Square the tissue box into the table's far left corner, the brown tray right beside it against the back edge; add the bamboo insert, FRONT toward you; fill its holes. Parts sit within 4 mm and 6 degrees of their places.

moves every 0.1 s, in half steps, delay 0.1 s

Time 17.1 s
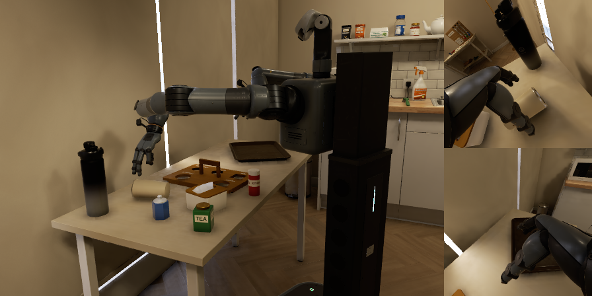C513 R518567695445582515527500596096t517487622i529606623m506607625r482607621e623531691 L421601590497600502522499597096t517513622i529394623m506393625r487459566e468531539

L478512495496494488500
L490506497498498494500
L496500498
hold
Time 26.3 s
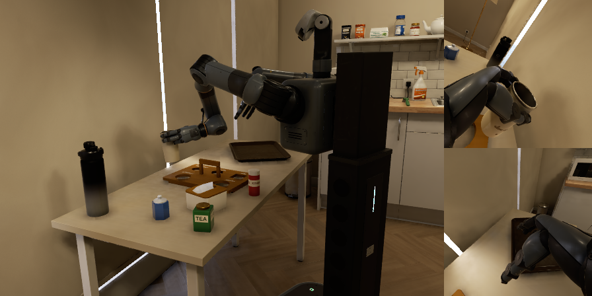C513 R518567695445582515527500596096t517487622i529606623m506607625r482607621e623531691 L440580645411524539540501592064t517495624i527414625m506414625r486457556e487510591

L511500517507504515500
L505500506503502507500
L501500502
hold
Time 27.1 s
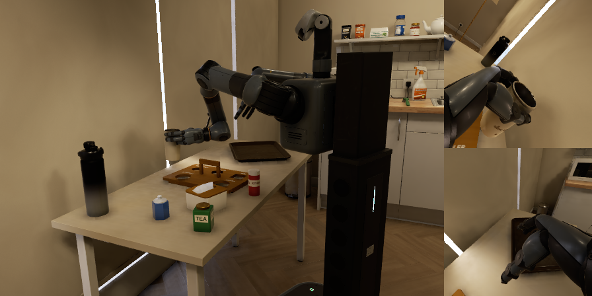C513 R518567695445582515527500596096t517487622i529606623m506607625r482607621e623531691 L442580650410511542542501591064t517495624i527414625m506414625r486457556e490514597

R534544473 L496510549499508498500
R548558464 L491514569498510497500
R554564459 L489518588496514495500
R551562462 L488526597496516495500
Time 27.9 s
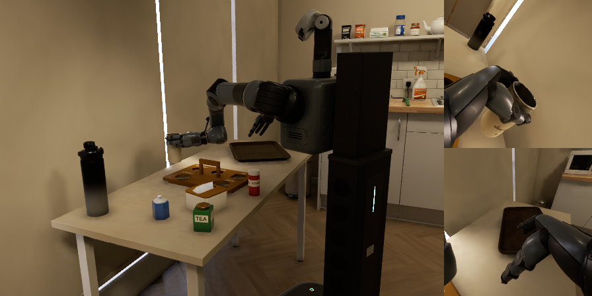C513 R534587683444582515527500596096t517487622i529606623m506607625r482607621e633537691 L438592678417516554555502584064t517495624i527414625m506414625r486457556e499532608

L500518500
hold
hold
L500508500
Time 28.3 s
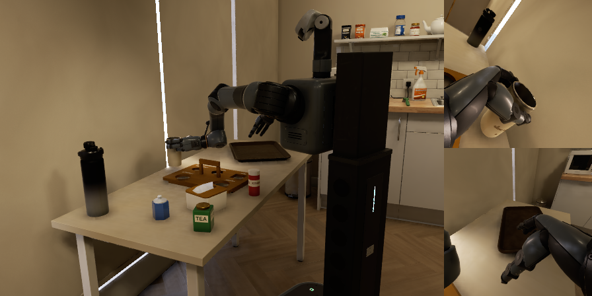C513 R535587683444582515527500596096t517487622i529606623m506607625r482607621e633537691 L438595678417516554555503583064t517495624i527414625m506414625r486457556e501537609

L500518500500500497500
L503522500
R500500500 L503520500
L502518499
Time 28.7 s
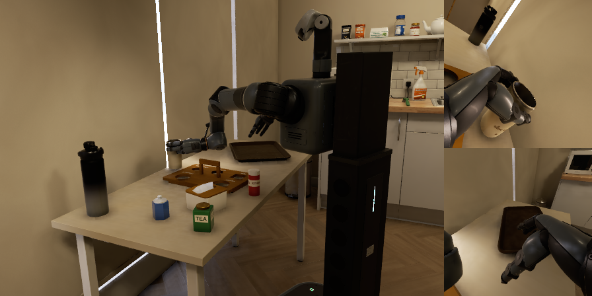C513 R534587683444582515526500596096t517487622i529606623m506607625r482607621e633537691 L438599678418517554555502583064t517495624i527414625m506414625r486457556e501539609

L500514500
L500506500
hold
hold
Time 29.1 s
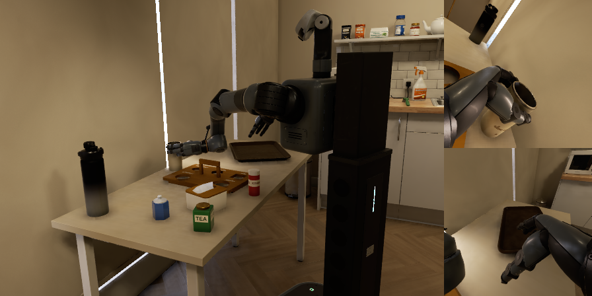C513 R534587683444582515526500596096t517487622i529606623m506607625r482607621e633537691 L439601679418517554555502583064t517495624i527414625m506414625r486457556e503542609

hold
Lt501481499i499511500m500508499
Lt500494500i500504500m500503500
Lt500501500i500499500m500499500
Lt500501500
Lt500501500i500498500m500498500
Lt500501500i500497500m500497500
Lt500505500i501493500m500493500r500501502
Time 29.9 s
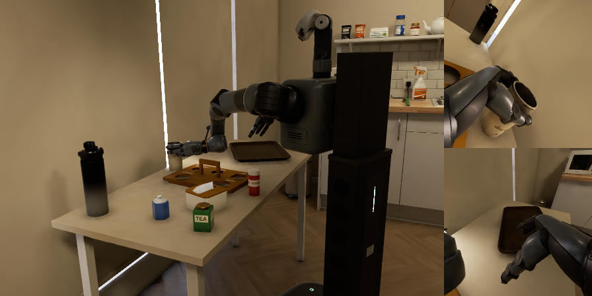C513 R534587683444582515526500596096t517487622i529606623m506607625r482607621e633537691 L439602678418517554555502583069t517498624i527412625m506412625r486457556e502542609

Lt500512499i501488500m500487500r500501505
Lt500514498i501487499m500484500r500501505
Lt500509498r500501505
L500500500i501494499r500501505
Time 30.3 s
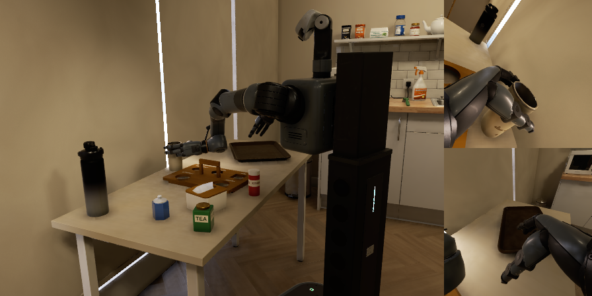C513 R534587683444582515526500596096t517487622i529606623m506607625r482607621e633537691 L439602678418517554555502583096t517511623i529398624m506396625r487458561e502542609

Lr500501504
L502498499r500500502
L509490493r500500502
L522478485r500501501
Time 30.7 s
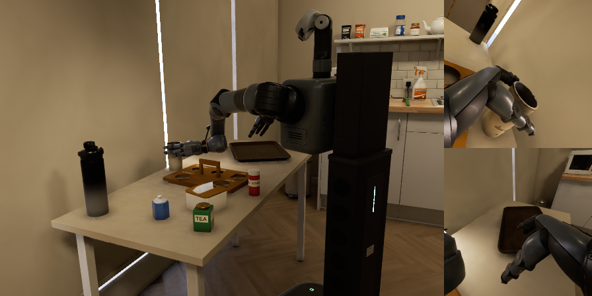C513 R534587683444582515526500596096t517487622i529606623m506607625r482607621e633537691 L439602678418517554555502583096t517513622i529395624m506393625r487459566e502542609

L535462477
L545448467
L542432451499496498500
L534424434500492497500
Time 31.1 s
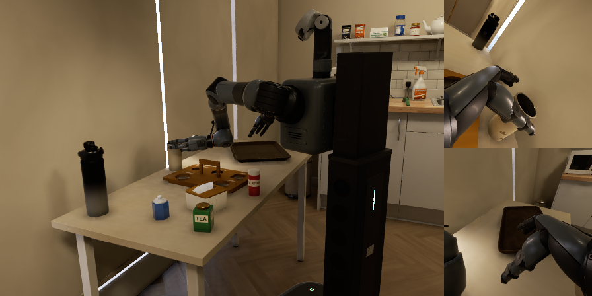C513 R534587683444582515526500596096t517487622i529606623m506607625r482607621e633537691 L447593672418517554555502583096t517513622i529395624m506393625r487460566e499530607

L518444407501486494500
L503472382498482491500
L492490371498478491500
L486496370498476491500
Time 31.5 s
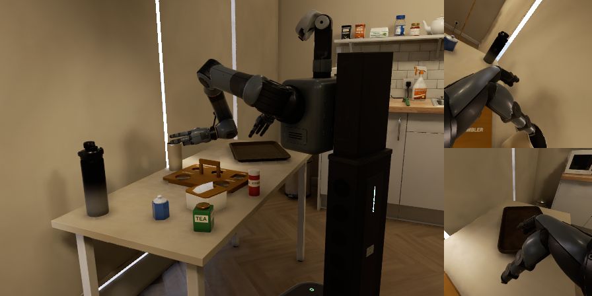C513 R535587683444582515526500596096t517487622i529606623m506607625r482607621e633537691 L450583650414522546547500588096t517513622i529395624m506393625r487460566e491513598

L479496371498476488500
L474492372498476488500
L467492373497476490500
L460492376497476490500
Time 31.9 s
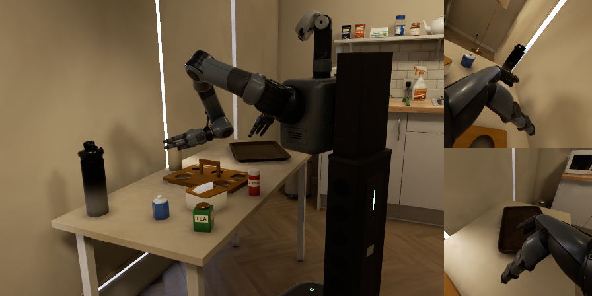C513 R534587683444582515526500596096t517487622i529606623m506607625r482607621e633537691 L446582622409530530531498595096t517513622i529395624m506393625r487460566e482506582

L452492379498476488500
L445490383498476488500
L439488385498476491500
L434488392498476491500e487500388
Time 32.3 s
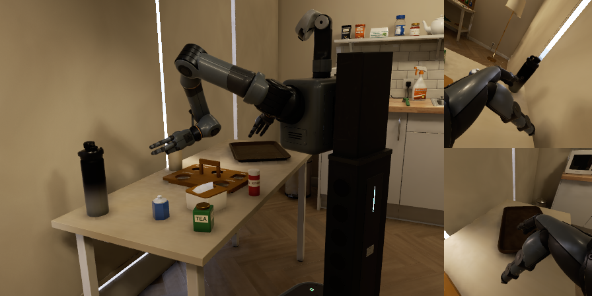C513 R534587683444582515526500596096t517487622i529606623m506607625r482607621e633537691 L435580595408537514514497599096t517513622i529395624m506393625r487460566e477501562

L429486395497476490500e488522376
L420484397497478490500e496532380
L417484403498478491500e504532397
L418484410498480491500e508526424
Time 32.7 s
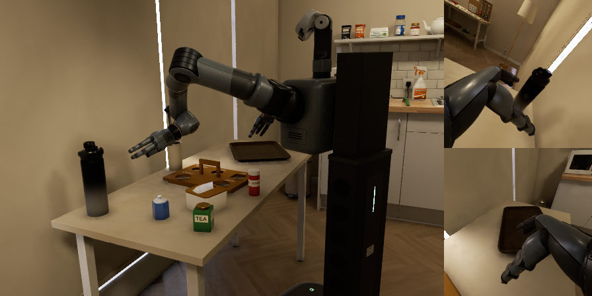C513 R534587683444582515526500596096t517487622i529606623m506607625r482607621e633537691 L419578572411545498497498600096t517513622i529395624m506393625r487460566e475504536

L426486423499482493500
L440488441499486496500
L456492458499490496500e502512480
L472496474
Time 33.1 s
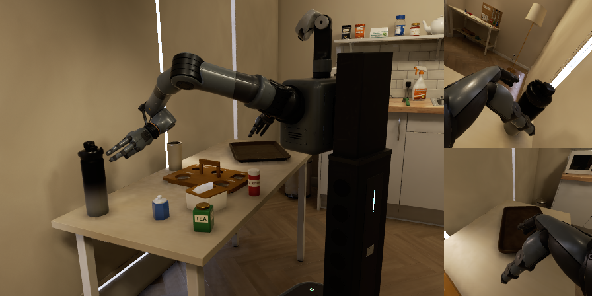C513 R534587683444582515526500596096t517487622i529606623m506607625r482607621e633537691 L404575556414549487485500599096t517513622i529395624m506393625r487460566e477508524

L486498486500498500500
hold
L501500502
hold
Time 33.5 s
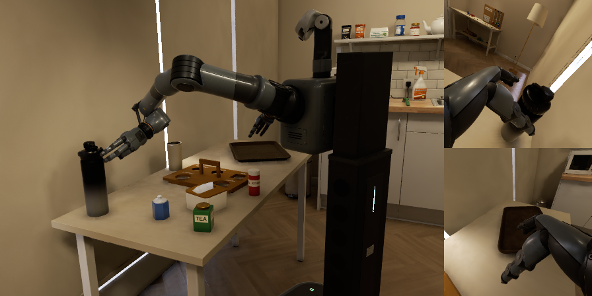C513 R534587683444582515526500596096t517487622i529606623m506607625r482607621e633537691 L401575553415550486483500599096t517513622i529395624m506393625r487460566e477509522

hold
hold
L489508499
L478518497
L466528496499500498500
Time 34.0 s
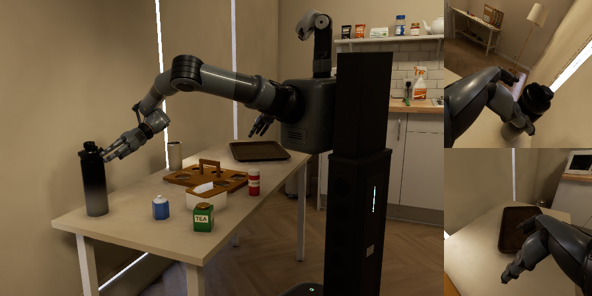C513 R535587683444582515526500596096t517487622i529606623m506607625r482607621e633537691 L401575553415550486483500599096t517513622i529395624m506393625r487460566e476509523

L458534495
L455538495
L459538494500500500500
L468530495
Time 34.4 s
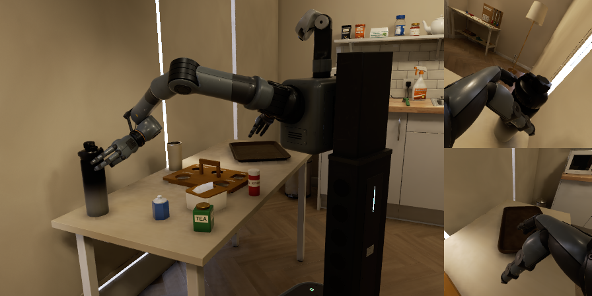C513 R534587683444582515526500596096t517487622i529606623m506607625r482607621e633537691 L392583552415550485483501599096t517513622i529395624m506393625r487460566e473512530

L476522496
L488510497
L496502498
hold
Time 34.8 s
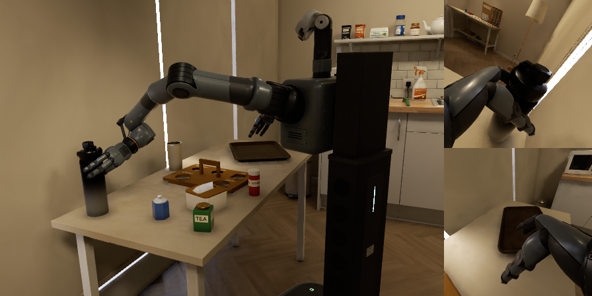C513 R534587683444582515526500596096t517487622i529606623m506607625r482607621e633537691 L387587551415550485483501599096t517513622i529395624m506393625r487460566e472515534

Lr500499501
Lt500497501i500503501m500502500
Lt500492502i499508501m500508500r500500501
Lt500488502i499511501m500512500
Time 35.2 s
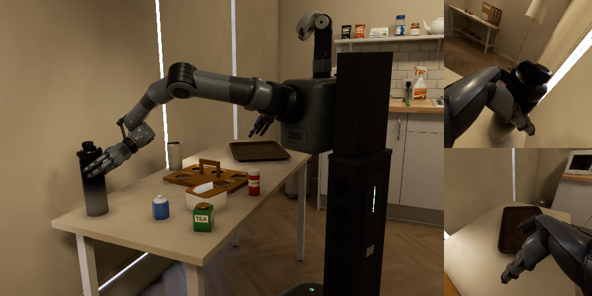C513 R534587683444582515526500596096t517487622i529606623m506607625r482607621e633537691 L387588551415550485483501599096t517512622i529396624m506394625r487460566e472515534

L498500501t500490501i500496499m500512500
Lt500489500m500512500
Lt500491499m500510500
Lt500501500i500502501m500501500
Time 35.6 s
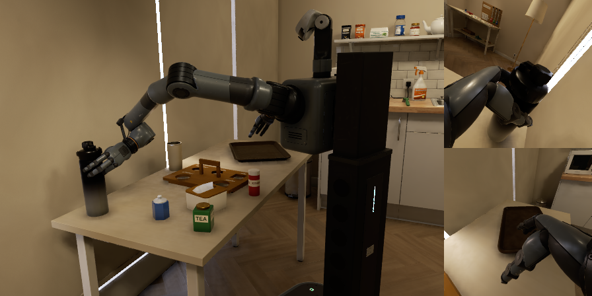C513 R534587683444582515526500596096t517487622i529606623m506607625r482607621e633537691 L386587551415550485483500599079t517499624i529397625m506408625r487460567e472515534

Lt500490501i499509502m500506499r500500498
Lt501477500i499515503m500512498r500500497
Lt501470498i499515502m500515498r500500497
Lm500516498r500500497
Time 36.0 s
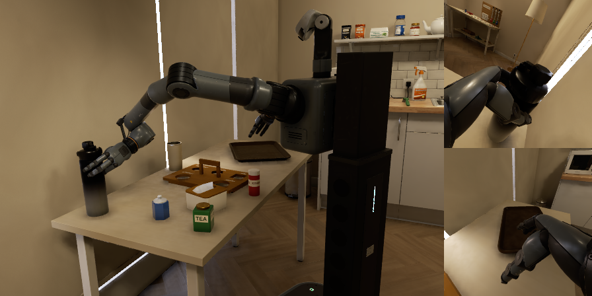C513 R534587683444582515526500596096t517487622i529606623m506607625r482607621e633537691 L386587551415550485483501599073t517496624i528405626m506409624r487460565e472515534

Lt502470497i499511500m500518498r500500497
Lt502469497r500500497
Li500508501r500500497
Lm500519498r500500497
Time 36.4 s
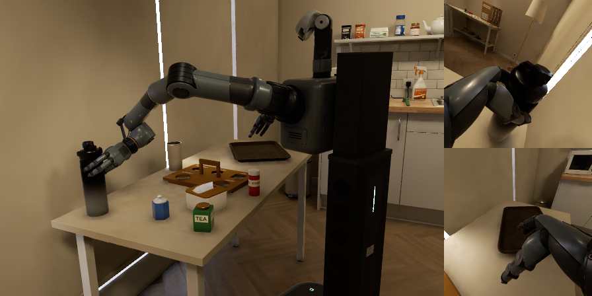C513 R534587683444582515526500596096t517487622i529606623m506607625r482607621e633537691 L386588551415550485483500599069t517495624i528409626m506409624r487460561e472515534

L500498500
L500486500
L501470502r500499499
L507446512500504500500
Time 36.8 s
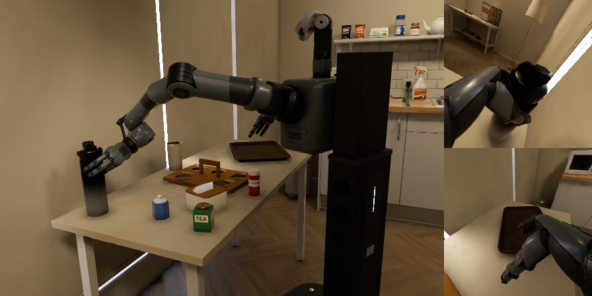C513 R534587683445582515526500596096t517487622i529606623m506607625r482607621e633537691 L386587551415551485483500599070t516495624i528408626m506409624r487460558e472515533

R503498500500500500500 L519426531500508500500
R506498501 L533414558498512501500t506470497r500499499
L542414579498518501500
L548418592500522500500
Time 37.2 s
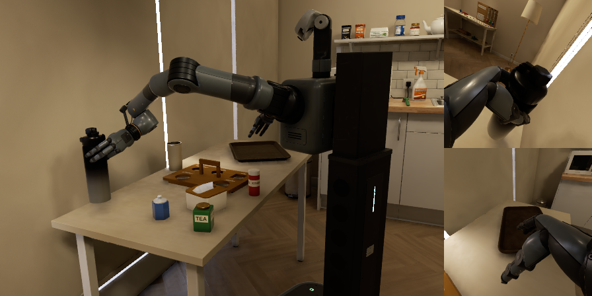C513 R534587683445582515526500596096t517487622i529606623m506607625r482607621e633537691 L390574557415551490489501599070t515495624i528408626m506408624r487459557e474510529

L549420594501522502500e511470507
L549424597501522502500
L550428598500524500500
L553436601500524500500
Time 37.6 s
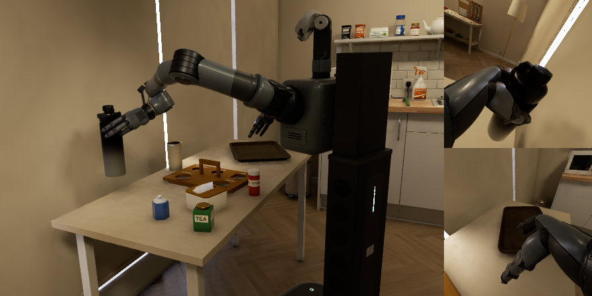C513 R534587683445582515527500596096t517487622i529606623m506607625r482607621e633537691 L399558578414551504505500600070t516495624i528408626m506409625r487458557e476504530

L554444603500526500500
L555452607500526500500
L556460609498526501500e504474553
L556468612501526502500e505476557
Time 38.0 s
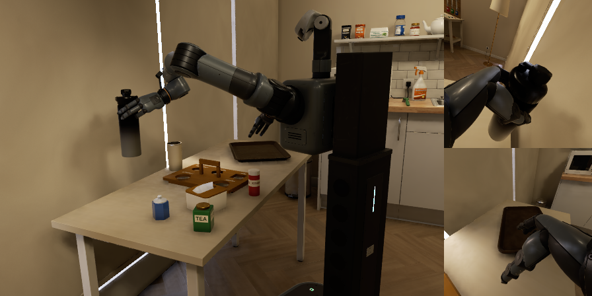C513 R534587683445582515527500596096t517487622i529606623m506607625r482607621e633537691 L410546602417551520524501597070t516495624i528408626m506409625r487458557e477499537

L557476613501528502500e505482560
L557486613500528500500e507488563
L557492613500528500500e510492567
L556494612500528500500e511494565
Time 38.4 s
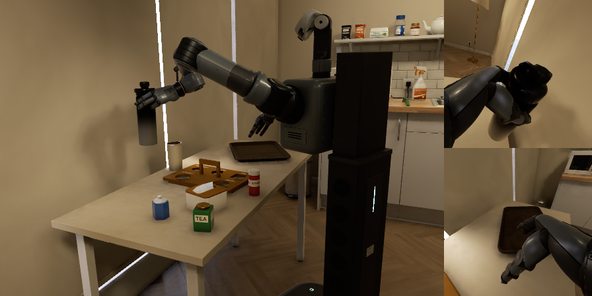C513 R534587683445582515527500596096t517487622i529606623m506607625r482607621e633537691 L422542627422551537543501590070t517495624i528408626m506409625r487458557e478495551

L559494612500528500500
L559496612500528500500
L557496613502528499500
L556494612503528500500
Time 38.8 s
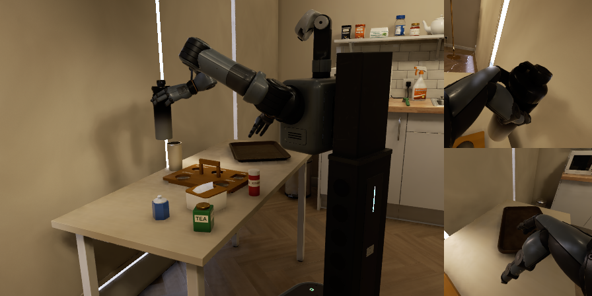C513 R534587683445582515527500596096t517487622i529606623m506607625r482607621e633537691 L434542653431551551560501580070t516495624i528408626m506409625r487458557e481495566

L556494612501530502500
L556494612500530500500
L556494612500528500500
L553504611501528502500
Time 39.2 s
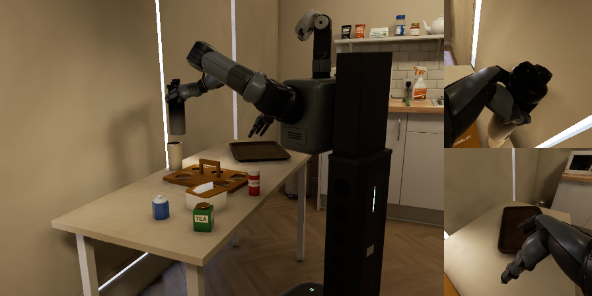C513 R534587683445582515527500596096t517487622i529606623m506607625r482607621e633537691 L446542679444551565576500565070t516495624i528408626m506409625r487458557e486498581

L552520607501526502500
L542552587503522500500
L531586565502516499500
L516610536500510500500
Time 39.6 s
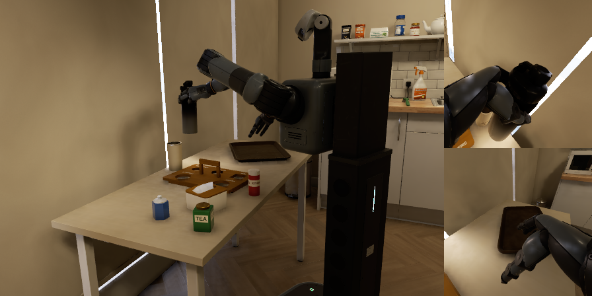C513 R534587683445582515527500596096t517487622i529606623m506607625r482607621e633537691 L457548703457551574587500550070t517495624i528408626m506409625r487458557e493505595

L508614517501506502500
L502602503
L502582499
L500554497500500500500
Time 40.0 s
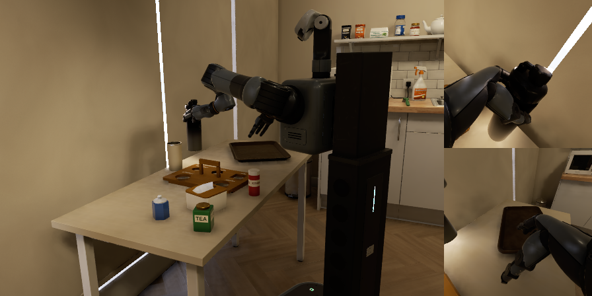C513 R534587683445582515527500596096t517487622i529606623m506607625r482607621e633537691 L460573709461551577589500545070t517495624i528408626m506409625r487458557e495518603

L501534494t505469497m499518498r500499500
L501514494
hold
hold
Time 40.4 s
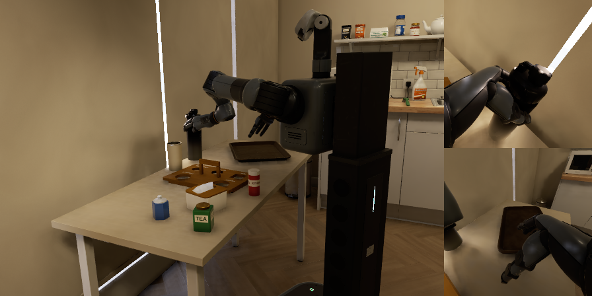C513 R534587683445582515526500596096t517487622i529606623m506607625r482607621e633537691 L460583709461551577589500545070t517495624i528408626m506409625r486457557e496523605

hold
hold
hold
L502492496
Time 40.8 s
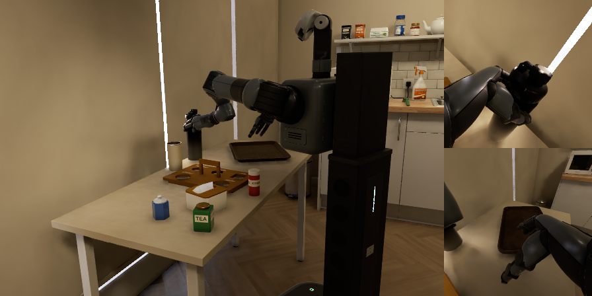C513 R534587683445582515526500596096t517487622i529606623m506607625r482607621e633537691 L460582709461551577589500545070t517495624i528408626m506409625r486457557e496523605

hold
hold
L503494498
hold
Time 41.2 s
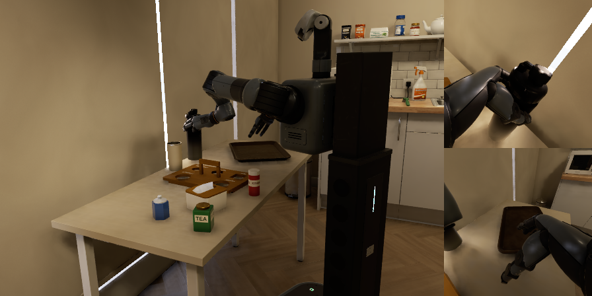C513 R534587683445582515526500596096t517487622i529606623m506607625r482607621e633537691 L460582709461551577589500545070t517495624i528408626m506409625r486457557e496523604

hold
L506506501
L508518501503500500500
L508524501i500508501m499518498
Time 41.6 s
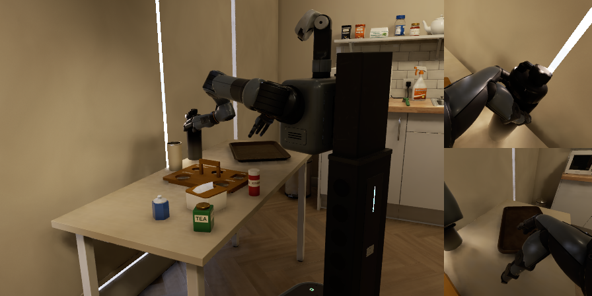C513 R534587683445582515526500596096t517487622i529606623m506607625r482607621e633537691 L460583709461551577589500545070t517495624i528408626m506409625r486457557e496523605

L504518499i500507501m499518498
L503510498i500508501m499518498
Li500508501m499518498
hold
